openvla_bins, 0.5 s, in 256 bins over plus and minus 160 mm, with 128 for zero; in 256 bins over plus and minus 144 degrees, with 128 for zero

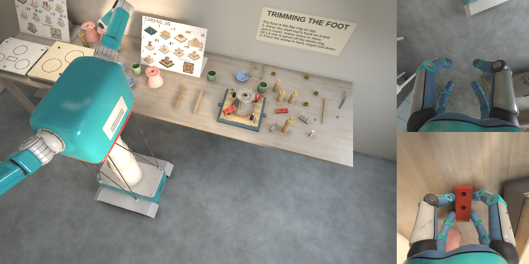R -591 -580 1804, 0 52 85, -97 21 -13, 41, tips 0 -27 123, 29 0 124, 0 28 124, -28 0 123. L -945 174 1148, 0 52 85, 98 -16 9, 53, tips 0 33 123, 33 0 123, 0 -33 123, -33 0 123. Base. Camera 1256, 0 -52 -86

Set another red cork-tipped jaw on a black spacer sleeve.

128 128 128 128 128 128 45 128 135 124 116 128 122 128 115 122 140 128 122 128 128 128 128 128 128 107 128 128 128 128 128 128 128 128 128 128 128 128 128 128 128
